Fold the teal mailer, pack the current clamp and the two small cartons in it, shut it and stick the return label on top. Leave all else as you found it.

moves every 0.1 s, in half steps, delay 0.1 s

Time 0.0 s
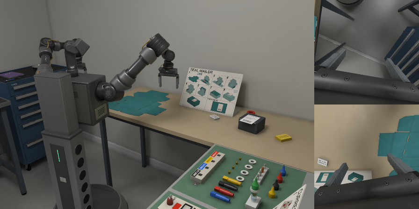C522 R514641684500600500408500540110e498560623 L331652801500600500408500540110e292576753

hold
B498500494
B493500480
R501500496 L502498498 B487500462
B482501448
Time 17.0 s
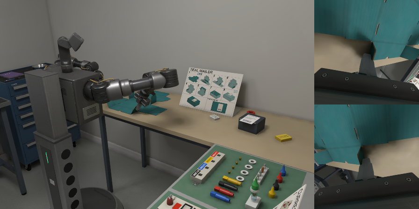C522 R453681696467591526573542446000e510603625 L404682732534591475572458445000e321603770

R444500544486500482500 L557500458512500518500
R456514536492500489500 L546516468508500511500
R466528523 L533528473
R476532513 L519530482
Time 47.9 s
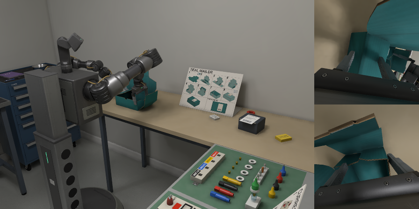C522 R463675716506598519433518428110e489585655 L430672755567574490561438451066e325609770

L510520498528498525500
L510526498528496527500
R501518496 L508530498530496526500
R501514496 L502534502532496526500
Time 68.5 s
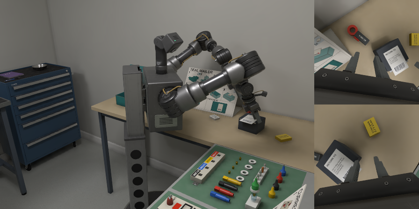C522 R637664597543590505511500401040e601571542 L628651655543590504511499401040e575567704

R492496491
hold
R498498498500502500500
hold
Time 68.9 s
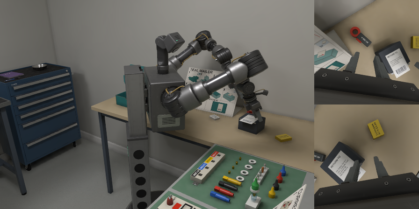C522 R636663596544590505511500401040e601571541 L627650654544590505511500401040e575567704

hold
R500500500
hold
hold
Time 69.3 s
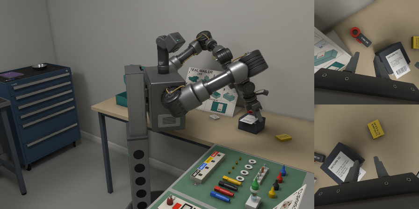C522 R637664597544590505511500401040e601571541 L628651655543590505511500401040e575567704

hold
R516502497500474500540 L515516505494476509516
R529504492498450498540 L530532508487452517500
R536506484500442498540 L536540505486442521500e527526464
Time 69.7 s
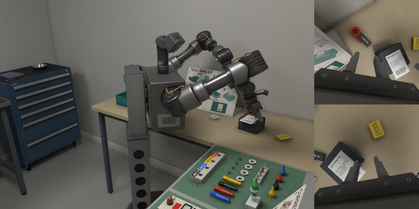C522 R639664597543590510523499403041e601573535 L630653656539592506523497403041e578571701

R536508484500440500540 L538538504484440522500e524520458
R534506489500438498528 L536534505484442520500e527530462
R535504493498438498500 L533534510486442519500e530542465
R535506493498440498500 L532538508486442519500e530550465
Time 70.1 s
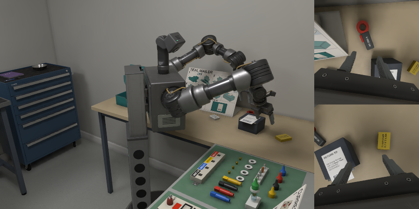C522 R648666593534590528568498427090e601579522 L638662657517598508568494427056e584577693

R537506490500440498500 L536538505484444520500e529550461
R538508488500440498500 L533534503486448519500e522542457
R538506488500440500500 L529526500489456515500e517534456
R539506490500438500500e515528515 L516514501493474507500
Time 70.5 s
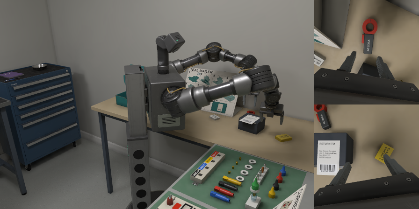C522 R655667592521590539591497459090e602583520 L645669658502600502590499456056e589587683

R539506492500440500500e521530532
R539510490500440502500e525532552
R539510490501442504500e526530574 L498500502500500500500
R537508492503446504500 L500500500
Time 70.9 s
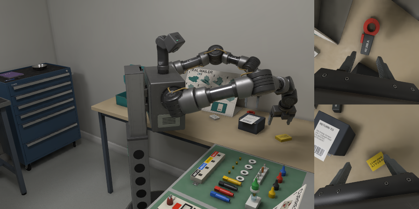C522 R664669589500590544600498504090e607590531 L646670658500600500593500463056e590588683

R533504493503454504500 L500500500
R520502496502472502500
hold
hold
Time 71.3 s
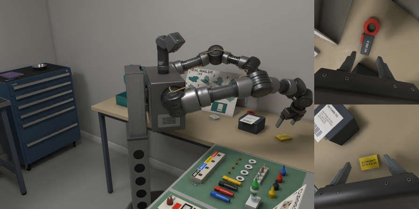C522 R669670588485589543595500531090e610595543 L646670658500600500593500463056e590588682

hold
hold
hold
R502500502 L502502502
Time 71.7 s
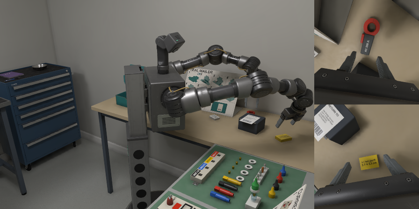C522 R669670588486589544595500531090e610595543 L646670658500600500593500463056e590588682

L502500502
R500500502
hold
hold
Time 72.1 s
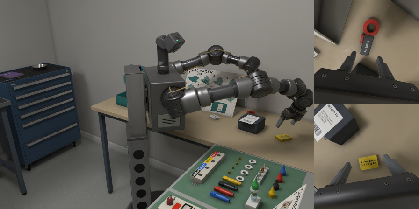C522 R670670588486589544595500531090e610595543 L647670658500600500593500463056e590588682

hold
R502538498 L500542498
R503574495500504500500 L499580496
R505580497 L501582496
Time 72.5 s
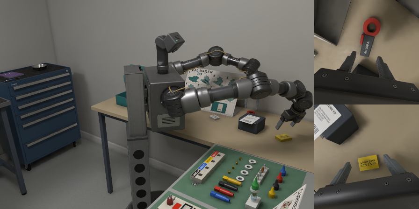C522 R670680588486589544596500529090e611600543 L646681658500600500593500463056e591594683

R504562497 L502562498
R498542498 L498542498
R498530498 L496532499
R500516500 L500516500
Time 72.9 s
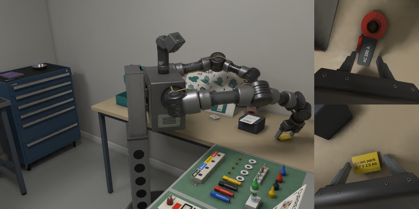C522 R670689587487589544596500529090e612607543 L646690657500600500593500463056e593601683

hold
L500500500
hold
hold
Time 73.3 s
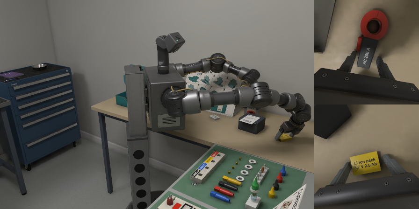C522 R670689587487589544596500529090e612608544 L646690657500600500593500463056e593601683

hold
hold
R498500498 L500498500
R498498498
hold
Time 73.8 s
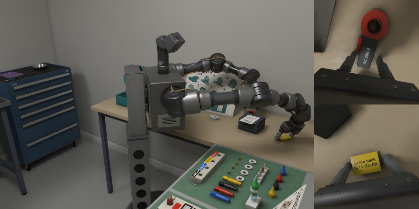C522 R670689587487589544596500529090e612608543 L646690657500600500593500463056e593601683

hold
hold
R500500500500500500460 L500500500500500500460
R500500500500500500460 L500500498500500500460
R500500500500500500460 L500500498500500500460
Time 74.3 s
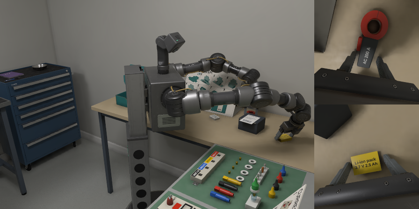C522 R670689587487589544596500529072e612608543 L646690657500600500593500463054e593601683

R500500500500500500460 L498500500500500500460
R498500500500500500490 L500500502500500500460
R498500500500500500490
R500500500500500500490
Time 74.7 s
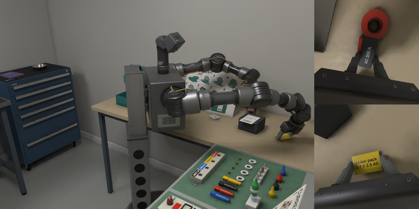C522 R670689587487589544596500529071e612607543 L646690657500600500593500463036e593601683

hold
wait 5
R496462499500504500500 L498464498
R489426498500508500500 L496428499500504500500
R467416490500522498500e481432428 L485412497500518500500
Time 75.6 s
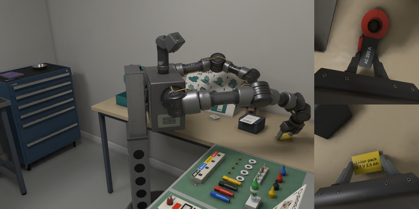C522 R670684587488589544596500527071e611601540 L647685657500600500593500463036e592596684

R441432484498538500500e470442386 L474418495500532500500
R419450474500550502500e459470353 L468430492500544500500
R406466470500556502500 L459444488500554502500
R399472468500560500500 L453450489500560500500e473440520
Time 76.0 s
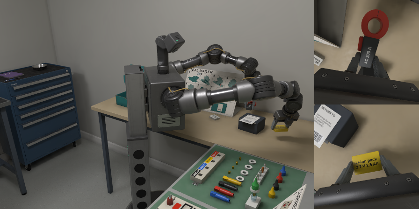C522 R656671583502589545600500496071e603593511 L641669656500600500579500439036e587583687

R395474469500560500500 L449450490500564500500e469438519
R395478469500558502500 L445448493500564500500
R411482474500550502500 L447450491500564500500
R445492483500530502500 L449450488500564500500
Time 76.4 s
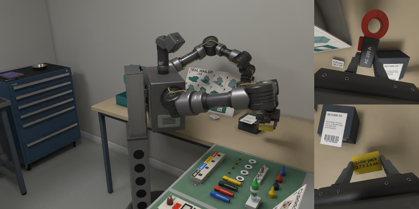C522 R634666576522589540589499454071e592591493 L630658654500600500542500409036e580570692

R480500494500510502500 L449452488500562502500
L453454491500558502500
L460460492500552502500
L474474495500532500500
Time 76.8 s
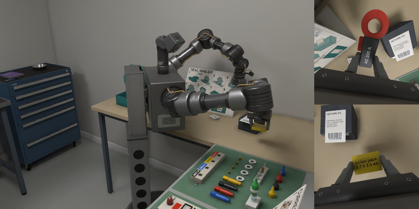C522 R630665574524589538584500446071e591591492 L619648651500600500497500400036e574561693

L489490498
hold
R500500502
hold
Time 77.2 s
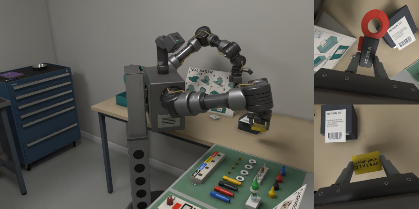C522 R630665574524589538584500446071e591591492 L617646651500600500488500401036e573560694

hold
B498500498
B489500492
B476500484
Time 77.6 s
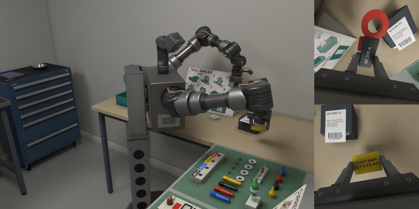C522 R628666572525589537583500444071e587591489 L617647648500600500486500401036e573560692

B463500481
B452500477
R490494500 L490494500 B445500470
R496496501 B440501465
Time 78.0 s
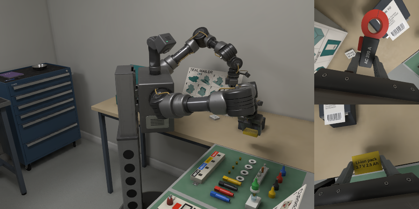C522 R603665557529589535577500437071e555591479 L599646634500600500476500403036e560560682

B440501462
B441501462
B446500465
B453500470
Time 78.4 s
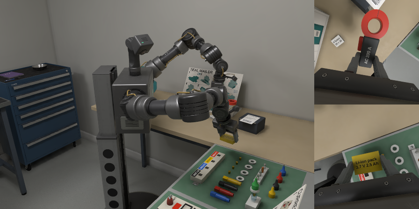C522 R574665543532589532570500429071e514591471 L578646620500600500466500406036e543560671

B464499476
B477499484
L509504502 B489499492
B493499496
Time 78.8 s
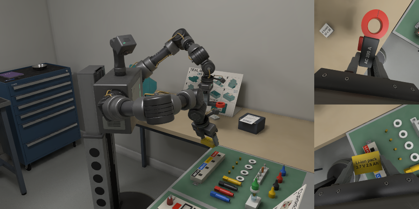C522 R556665537535589530566500425071e496591469 L564645614501600500461500408036e535560668

B486499497
B475499498
R488492502 B463499499
B454499499
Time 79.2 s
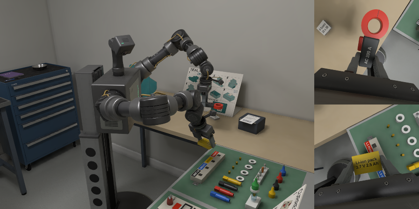C522 R549666538533589530566501425071e485591471 L558647615499600500461500408036e525560670

B447499498
B441499498
B437499498
B435499498
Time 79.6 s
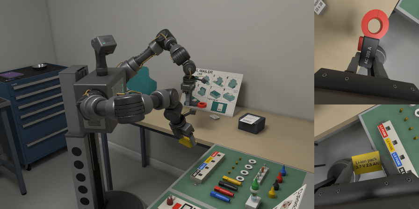C522 R521666543534589530566500425071e460591474 L530646620500600500461500408036e499560673

B436499498
B439499498
B445499498
B451500498
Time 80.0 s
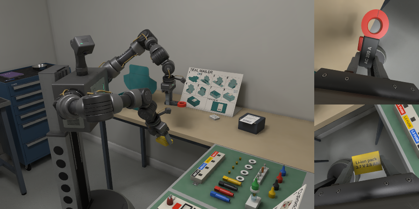C522 R494665547534589530566500425071e434591478 L502646624500600500461500408036e473560678

B460500498
B470500499
B481500499
B493500500
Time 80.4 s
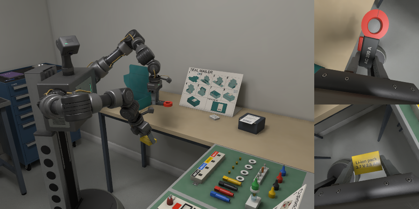C522 R480665548535589530566500424071e419591480 L489646625500600500460500408036e459560679

R506504499 B499500506
B501500515
B501500525
R497496505 L497496505 B500500534
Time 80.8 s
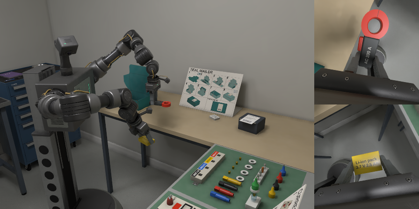C522 R483666552533589531568500427071e424591482 L489646629500600501464500407036e457560683

B500500542
R501498504 B500500549
B500500556
L500500502 B500500562
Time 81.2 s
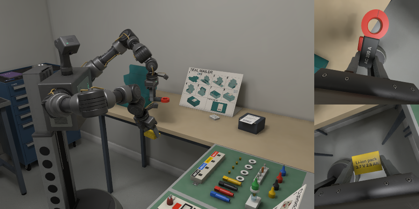C522 R491665572528589536578500438071e444591494 L486646649500600500478500403036e447560697

B500500567
R498498502 B500499573
L498498502 B501499576
B501499578
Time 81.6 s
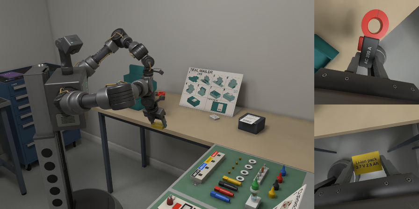C522 R498665603520589541590500456071e469591516 L476646677500600500499500400036e428560715

B500499580
L498498500 B500499581
B500499580
B500499578
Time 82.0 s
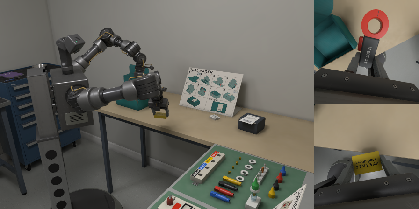C522 R499665633510589544597500476071e491591547 L461646701500600500521500402036e402560729

B500499574
B501499571
B501499565
B501499560
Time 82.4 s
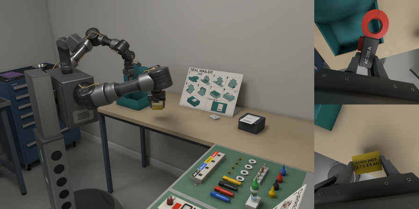C522 R491665668499589545600500501071e504591578 L438646725500600500544500410036e377560737

B501499553
R500500498 L500498498 B500499545
B500499538
L501498496 B501499528
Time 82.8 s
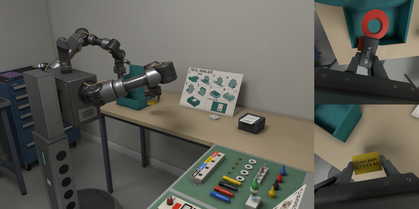C522 R482665687493589545599500516071e508591599 L421646735500600500557500418036e360560738

R501498496 B501499519
L504500499 B500499511
hold
hold
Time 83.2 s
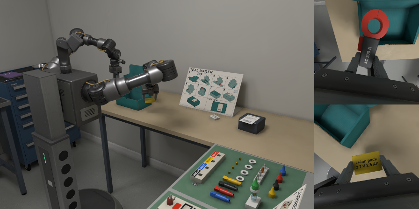C522 R480665692491589544598500519071e509591605 L417646738500600500560500420036e356560738

hold
hold
R500500500
hold
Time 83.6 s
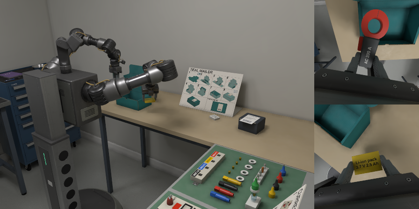C522 R480665691491589544598500519071e509591605 L418646737500600500560500420036e356560738

hold
L512508500500526500500 B500500500
L525518501500554500500
L531522502500562500500
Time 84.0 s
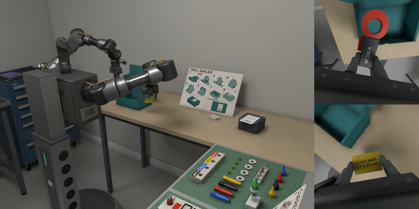C522 R480665691491589544598500519071e509591605 L420648737499600500543500410036e359561737

L531522502502562498500
L531522502502564498500
L529522502500564500500
L529522502500562500500
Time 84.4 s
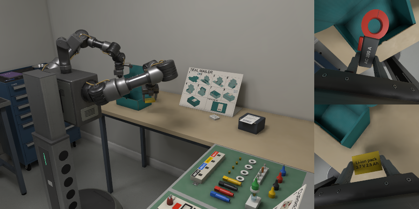C522 R480665691491589544598500519071e509591605 L427653738500600500496500400036e366563734

L529522502500564498500
L529524502500564498500
L525528501500560500500e527524494
L521544502500548500500e526540509
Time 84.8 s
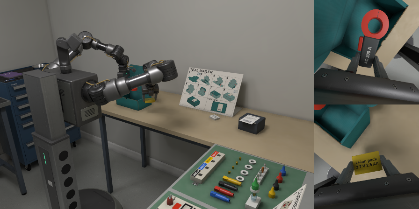C522 R480665691491589544598500519071e509591605 L433659738500600500451500413036e372566731

L515562505500534498500e524548517
L509584506500518498500e523558522
L505598505502508500500e521576530
L502588502
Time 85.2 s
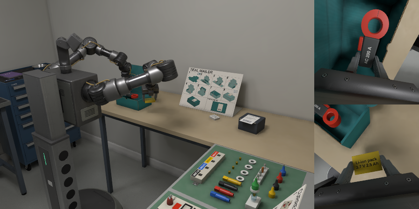C522 R480665691491589544598500519071e509591605 L436677739500600500437500423036e378580736

L500568500
L498548500
L500532498
L500516498
